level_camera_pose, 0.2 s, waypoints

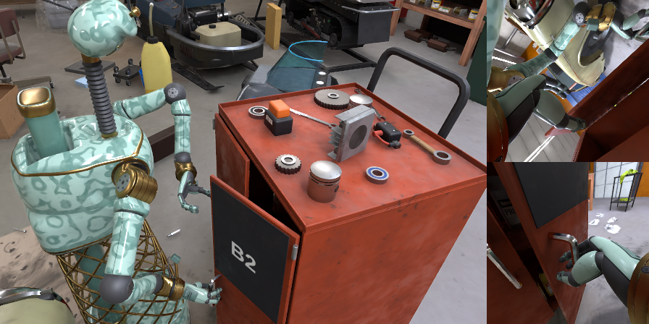R -72 961 636, 51 61 60, 76 1 -65, 17, tips 11 24 104, 21 54 108, 1 53 108. L -102 684 732, 80 2 -59, 60 0 80, 56, tips 13 -5 105, 18 -74 106, 4 -73 105. Camera 1502, 1 59 81, 100 -2 0
R482740409551561560576501435017t500500500i500500500m500500500 L475671433580502441560500580056t500500500i500500500m500500500

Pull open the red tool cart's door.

R482740409551561560576501435071t500471499i500529498m501525498 L476672426580501441559500580056m500501500
